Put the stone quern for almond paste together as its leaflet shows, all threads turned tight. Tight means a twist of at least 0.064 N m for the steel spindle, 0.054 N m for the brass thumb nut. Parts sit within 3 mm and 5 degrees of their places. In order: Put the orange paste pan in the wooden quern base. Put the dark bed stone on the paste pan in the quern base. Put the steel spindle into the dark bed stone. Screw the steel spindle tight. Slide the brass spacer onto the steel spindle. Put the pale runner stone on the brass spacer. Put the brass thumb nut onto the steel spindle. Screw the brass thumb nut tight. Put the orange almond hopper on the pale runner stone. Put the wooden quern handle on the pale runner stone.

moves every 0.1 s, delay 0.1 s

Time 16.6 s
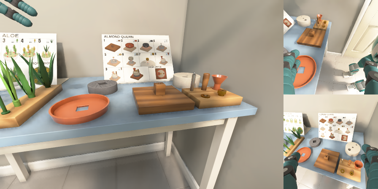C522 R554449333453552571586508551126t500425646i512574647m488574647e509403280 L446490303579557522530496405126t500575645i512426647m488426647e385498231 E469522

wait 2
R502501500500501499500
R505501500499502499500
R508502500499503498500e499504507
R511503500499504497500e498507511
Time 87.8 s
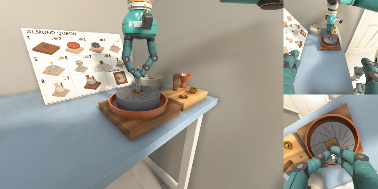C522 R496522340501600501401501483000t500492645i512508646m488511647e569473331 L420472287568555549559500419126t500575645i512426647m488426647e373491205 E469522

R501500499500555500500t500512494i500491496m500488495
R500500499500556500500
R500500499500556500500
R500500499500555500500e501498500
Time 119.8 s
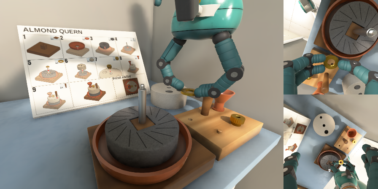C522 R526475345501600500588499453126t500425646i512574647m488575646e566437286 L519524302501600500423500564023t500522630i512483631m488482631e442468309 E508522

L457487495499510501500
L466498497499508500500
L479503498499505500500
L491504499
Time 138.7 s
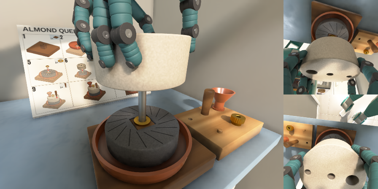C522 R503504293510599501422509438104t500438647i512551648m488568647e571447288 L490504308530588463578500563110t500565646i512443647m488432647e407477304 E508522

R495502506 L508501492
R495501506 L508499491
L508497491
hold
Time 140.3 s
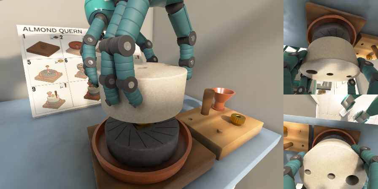C522 R504515294511599501421509439104t500438647i512551648m488567647e572454290 L491516308531587462578500562110t500565646i512443647m488432647e406483302 E508522

R494510506 L507508492
R494509506 L508508492
R494508506 L508507492
R494506506 L507504492
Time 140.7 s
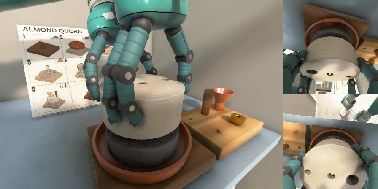C522 R504521294511599501421509439104t500438647i512551648m488567647e571458290 L491522308531587462578500562110t500565646i512443647m488432647e406486302 E508522

R494503507 L507502492
R494501507 L508500492
R494501507e494497501 L508500492
R494502507
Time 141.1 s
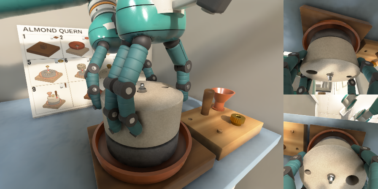C522 R504525294511599501421509439104t500438647i512551648m488567647e571460291 L491525308531587462578500562110t500565646i512443647m488432647e405488301 E508522

hold
L508500492
hold
R495501507501500500500t500521503i500484500m500481504 Lt500475503i500520501m500521504
R496501505t500507502i500495501m500494502 L506500494499500500500t500491502i500507501m500507502
R497501504501500500500t500499500i500501500m500501500 L504500496500500500500t500501500i500499500m500499500
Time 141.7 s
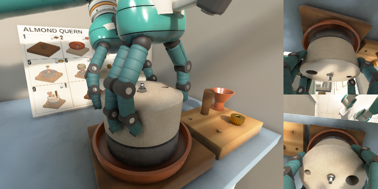C522 R504525294510599501421509439105t500437647i512551648m488567647e571459291 L491525308531587462578500562110t500565646i512443647m488432647e406488301 E508522

R499500502t500499500i500502500m500502500 L502500498t500502500i500498500m500498500
R500500501t500498500i500503500m500503500 L500500500t500503500i500497500m500497500
Rt500497500i500504500 Lt500503500i500497500m500497500
Rt500494500i500521499m500502500 Lt500506500i500490501
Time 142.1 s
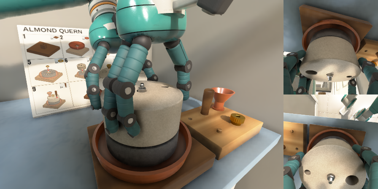C522 R504524294510600502421509439112t500433647i512554648m488572647e572459291 L491525308531587462579500562118t500568646i512439646m488428646e406488302 E508522

R500500500t500493499m500502500 Lt500507500i500490501
Rt500492498i500514498m500502500 Li500490500
Rt500496499i500504499 Lt500502500
Rt500499500 Lm500499500
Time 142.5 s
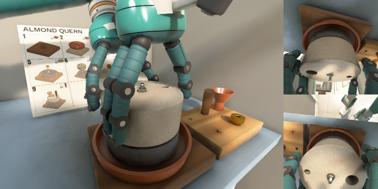C522 R504525294510599502421509439126t500425645i512573647m488575646e571459291 L491525308531587461578500562126t500576646i512427647m488427646e406488301 E508522

R501499500 L500498501
R502493498 L498492502
R503487497m500499500 L497485504
R504480495 L496478505
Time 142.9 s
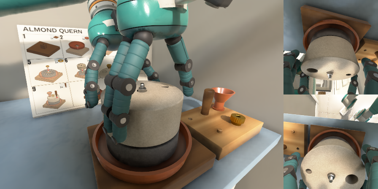C522 R504523293510599502421509439126t500425646i512574646m488575646e572458290 L490523309531587462578500562126t500576646i512426647m488425646e405487302 E508522

R504477495 L495474505500501499500
R504478496 L492472507502506496500
R503483497 L489473508505513493500
R501490498 L483478512510522487500
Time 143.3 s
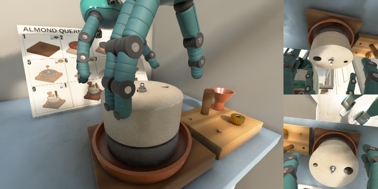C522 R506514291510599502421509439126t500425646i512574646m488574646e574453289 L488512312532587462582495557126t500576646i512426647m488425646e405482302 E508522

L479485514514530482500
L476491516516533480500
L476493516516534480500
L476495516517534481500
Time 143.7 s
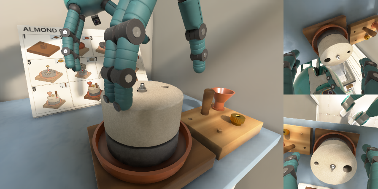C522 R506512291510599502421509439126t500425646i512574646m488574646e574452289 L479506318539585464592464514126t500576646i512426647m488425646e399482300 E508522

L477497516519534481500
L476498516520533481500e487504491
L476499516520533481500e484496490
L476500516521533481500e485496491
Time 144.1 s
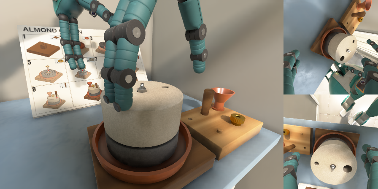C522 R506512291510599502421509439126t500425646i512574646m488574646e574452289 L468504325546582467571444458126t500576646i512426647m488425646e394484296 E508522

L476501516521532481500
L477501516522532482500
L477502516524532482500e491500493
L477503516525531483500e490498492
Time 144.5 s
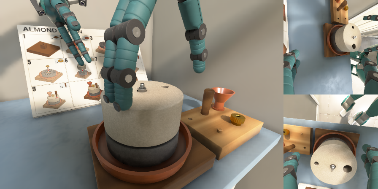C522 R506512291510599502421509439126t500425646i512574646m488574646e574452289 L458505332553579469525451417126t500576646i512426647m488425646e389485293 E508522

L476504516525530483500
L477504515524529484500
L479505514523526486500
L485503511518519490500
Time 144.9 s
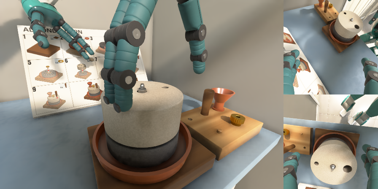C522 R506512291510599502421509439126t500425646i512574646m488574646e574452289 L449507338559576472482479404126t500576646i512426647m488425646e386486290 E508522

L491502506511512494500
L496501503505506497500
hold
L500500500
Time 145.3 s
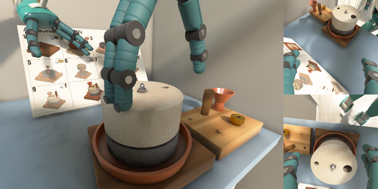C522 R506512291510599502421509439126t500425646i512574646m488574646e574452289 L445508342562574474461500408126t500576646i512426647m488425646e386488290 E508522

hold
B499500499
B491502490
B476506473
B462511457
B454514447
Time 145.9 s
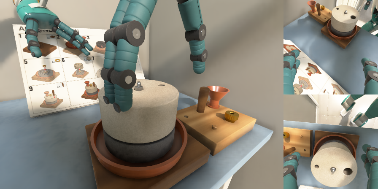C522 R506513291510599501421509439126t500425646i512574646m488574646e574452285 L445508341562574474461500408126t500576646i512426647m488425646e386487288 E508522

B453514447
B460511455
B475507471
R501501503499500500500
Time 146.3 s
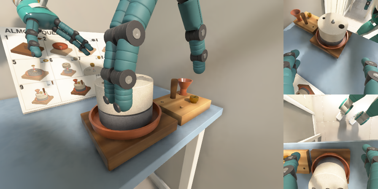C522 R506512291510599502421509439126t500425646i512574646m488574646e574452289 L445507341562574474461500408126t500576646i512426647m488425646e386488290 E508522

hold
hold
hold
hold
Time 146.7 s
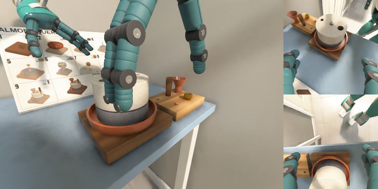C522 R506512291510599501421509439126t500425646i512574646m488574646e574452288 L445508341562574474461500408126t500576646i512426647m488425646e386487289 E508522

hold
hold
R501501503t500502500i500498500m500498500
R503500505500499500500t500510500i500489500m500489500
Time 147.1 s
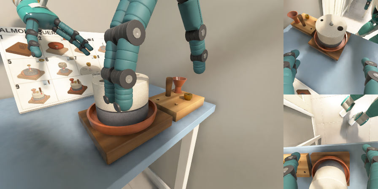C522 R506512291510599501421509439126t500425646i512574646m488574646e574452289 L445508341562574474461500408126t500576646i512426647m488425646e386488290 E508522

R506500509500498500500t500511500i500488500m500488500
R508501514500497501500t500510499i500488500m500488500
R511502520499496501500t500508499i500489500m500489500
R512503523499495501500t500507500i500488500m500488500
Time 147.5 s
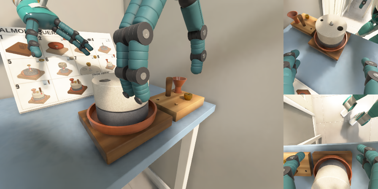C522 R508512294510599501423509437111t500435646i512563647m488563647e577453288 L445507341562574474461500408126t500576646i512426647m488425646e386488290 E508522

R513503525500495501500t500506500i500488500m500488500
R513503525500495501500t500506500i500488500m500489500
R514504525500495501500t500507500i500488500m500488500
R514505525500495501500t500508500i500488500m500488500
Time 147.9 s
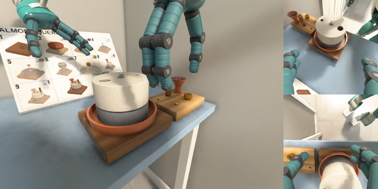C522 R514514305508600501428506431087t500444646i512548647m488548647e581456287 L445508341562574474461500408126t500576646i512426647m488425646e386488290 E508522

R513505525500495501500t500509500i500488500m500488500
R513506525500495501500t500509500i500488500m500488500e506503498
R514506525500495501500t500509500i500489500m500489500e505502498
R514506524500495501500t500509500i500495500m500495500
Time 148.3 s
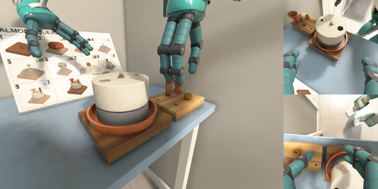C522 R519516315507600500432505426067t500452646i512536647m488536647e584458286 L445508341562574474461500408126t500576646i512426647m488425646e386488290 E508522

R513507524500495501500t500511500i500496500m500496500
R513509524500495501500t500512500
R512509524500495501500t500503499i500496499m500496499
R513509524500495501500t500511497i500490497m500489497
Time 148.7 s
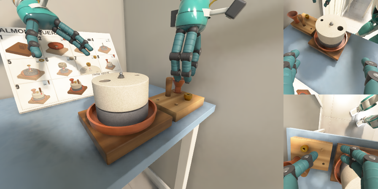C522 R525519325505600500438503421047t500464646i512528647m488529647e585461286 L445508341562574474461500408126t500576646i512426647m488425646e386488290 E508522

R513510524500495501500t500502500i500498500m500498500
R513511523500495501500t500511498i500494499m500494499
R512512522501495501500t500500501i500505501m500505501
R511514522501495501500t500499501
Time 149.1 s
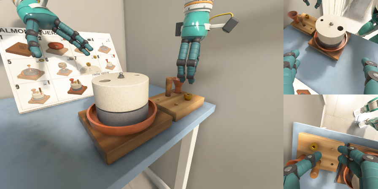C522 R532524337503600499445501416033t500473645i512523646m488522646e584464287 L445508341562574474461500408126t500576646i512426647m488425646e386488290 E508522

R511515521500496501500i500505501m500505501
R511516519500496501500
R508516515
R506515511501498500500
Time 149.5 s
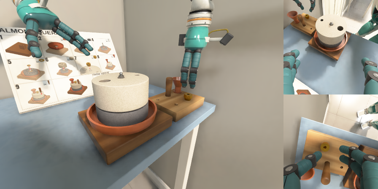C522 R537530345501600499451500413037t500472646i512526646m488526646e582469288 L445508341562574474461500408126t500576646i512426647m488425646e386488290 E508522

R503510506e497502501
R501507503500499500500e498500501
hold
hold
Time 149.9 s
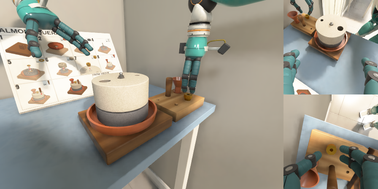C522 R538535349501600500453501412037t500472646i512526646m488526647e580470289 L445508341562574474461500408126t500576646i512426647m488425646e386488290 E508522

hold
hold
R500505500
R500509500
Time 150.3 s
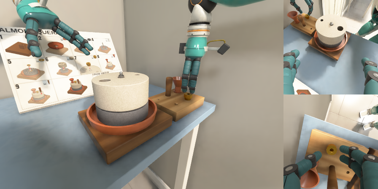C522 R538535349501600500453500412037t500472646i512526646m488526647e580470289 L445507341562574474461500408126t500576646i512426647m488425646e386488290 E508522

R500511499
R500511499
R500510500
R500508500
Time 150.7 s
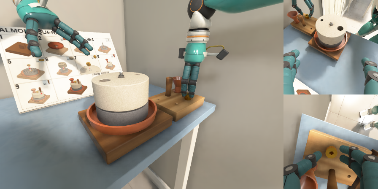C522 R538539348501600500453500412037t500472646i512526646m488526647e580473289 L445507341562574474461500408126t500576646i512426647m488425646e386488290 E508522

R500505500
R500502500
hold
Rt500504500i500496500m500496500
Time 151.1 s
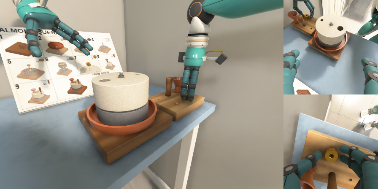C522 R538542349501600500453500412037t500472646i512526646m488526647e580474289 L445507341562574474461500408126t500576646i512426647m488425646e386488290 E508522

Rt500505500i500495500m500495500
Rt500505500m500495500
Rt500505500i500495500m500495500
Rt500505500i500495500m500495500
Rt500505500i500495500m500495500
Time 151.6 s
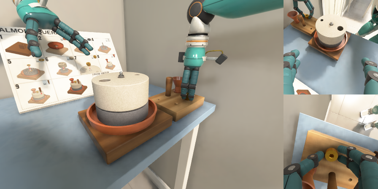C522 R538542349501600500453500412027t500477646i512522646m488521647e580474289 L445507341562574474461500408126t500576646i512426647m488425646e386488290 E508522

Rt500505500i500495500m500495500
Rt500501500i500495500m500499500
Rt500503499i500499499m500498499
Rt500507497i500496498m500495498
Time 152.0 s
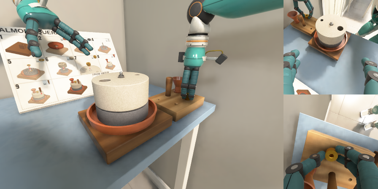C522 R538542349501600500453500412020t500481646i512517647m488518647e580474289 L445507341562574474461500408126t500576646i512426647m488425646e386488290 E508522

Rt500511496i500494497m500492497
Rt500508497i500495498m500494498
Rm500493498
Rt500508497i500495498
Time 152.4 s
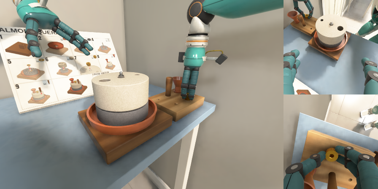C522 R538542349501600500453500412018t500482645i512517646m488518646e580474289 L445507341562574474461500408126t500576646i512426647m488425646e386488290 E508522

hold
Ri500494498
hold
R500499500
R500494500t500509497m500492498
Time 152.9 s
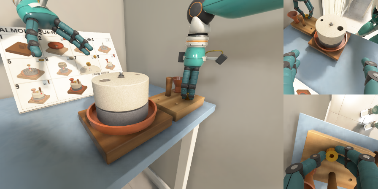C522 R538542349501600500453500412018t500482645i512517646m488518647e580474289 L445507341562574474461500408126t500576646i512426647m488425646e386488290 E508522

R499488499500499500500
R495479497500496500500i500493498m500492497
R488471495500491500500
R479465491500483500500
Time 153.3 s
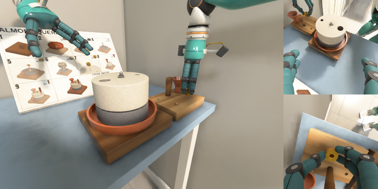C522 R537535348501600500457500410018t500482645i512517646m488518647e580472289 L445507341562574474461500408126t500576646i512426647m488425646e386488290 E508522

R470463487500476500500t500510496m500491497e489479503
R462466484500471500500i500493498e484480504
R458471482500468500500e480484505
R455476480499466500500e476488505
